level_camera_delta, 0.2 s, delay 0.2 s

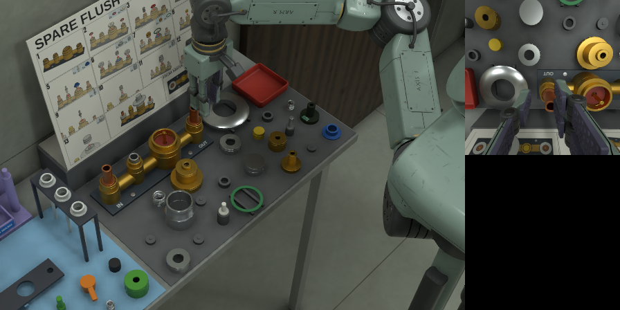R -9 1113 1092, 0 100 0, -70 0 -72, 29. Camera 1246, 3 76 65, 100 -4 0

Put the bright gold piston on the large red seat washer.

R596521468500500500500
